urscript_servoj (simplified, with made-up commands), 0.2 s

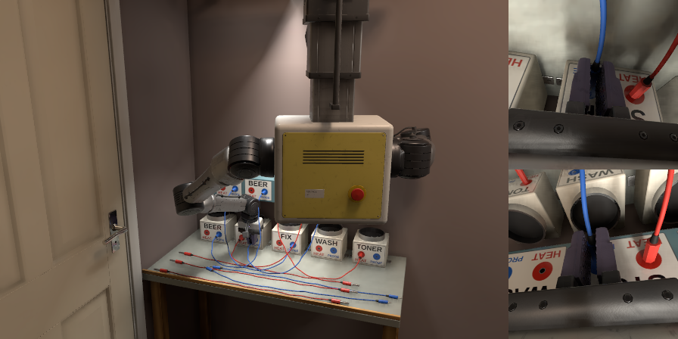R joints 86 23 -102 107 -105 80 -76, 475 -46 264, 12 -4 -99, 30 96 0, 11. L joints 46 41 -72 85 53 -64 28, 540 253 58, 19 -6 -98, 30 95 0, 11. Torso joints 537. Base. Camera -1231 137 838, 96 6 -26, 6 -100 -1
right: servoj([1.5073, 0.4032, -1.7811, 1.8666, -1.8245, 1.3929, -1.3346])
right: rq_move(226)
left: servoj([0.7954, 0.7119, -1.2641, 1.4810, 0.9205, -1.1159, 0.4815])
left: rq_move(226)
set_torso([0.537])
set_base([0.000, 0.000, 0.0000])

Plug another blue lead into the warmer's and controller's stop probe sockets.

right: servoj([1.5098, 0.4059, -1.7787, 1.8525, -1.8200, 1.3909, -1.3513])
right: rq_move(255)
left: servoj([0.8002, 0.7025, -1.2608, 1.4676, 0.9189, -1.1105, 0.4763])
left: rq_move(255)
